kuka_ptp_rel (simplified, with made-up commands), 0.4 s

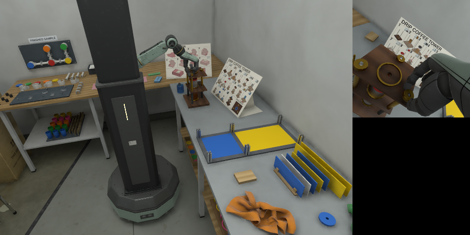R joints 93 -4 119 2 -78 -3, 86 -456 263, 1 0 -100, 1 -100 0, 5, tips 8 39 148, 31 72 150, 9 54 84, -13 50 74. Torso joints 837. Base. Camera -1389 -131 885, 83 -11 -54, -18 -98 -7

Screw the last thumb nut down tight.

GRIP(0.0)
SET_thumb({thumb_x 5.4, thumb_y -0.7, thumb_z -0.5})
SET_index({index_x -4.9, index_y 0.8, index_z 0.5})
